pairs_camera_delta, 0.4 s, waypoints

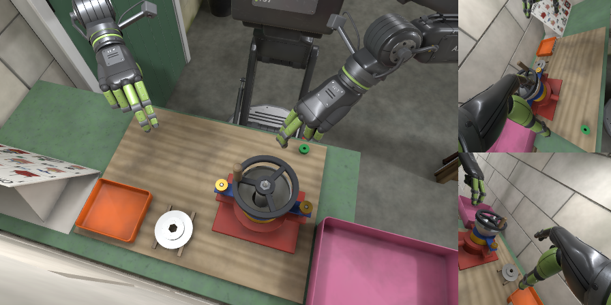R -169 -82 593, 24 80 55, 34 46 -82, 96, tips 15 -12 123, 23 106 124, 6 106 125, -10 40 66, -21 39 60. L 163 -52 613, 4 45 89, 88 -44 19, 96, tips 15 12 123, 24 -106 124, 6 -106 126, -10 -40 66, -22 -40 59. Base. Camera 787, -3 -46 -89

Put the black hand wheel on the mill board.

R: position x=-1 y=+0 z=+0 rotation rx=+0.0 ry=-0.1 rz=+0.0 thumb thumb_x=+0 thumb_y=+0 thumb_z=+0 index index_x=+0 index_y=+0 index_z=+0 middle middle_x=+0 middle_y=+0 middle_z=+0 ring ring_x=+0 ring_y=+0 ring_z=+0 little little_x=+0 little_y=+0 little_z=+0 | L: position x=-66 y=+79 z=-40 rotation rx=-0.9 ry=-7.0 rz=-13.9 thumb thumb_x=+0 thumb_y=+0 thumb_z=+0 index index_x=+0 index_y=+0 index_z=+0 middle middle_x=+0 middle_y=+0 middle_z=+0 ring ring_x=+0 ring_y=+0 ring_z=+0 little little_x=+0 little_y=+0 little_z=+0 | base forward=+0 left=+0 turn_left=+0.0
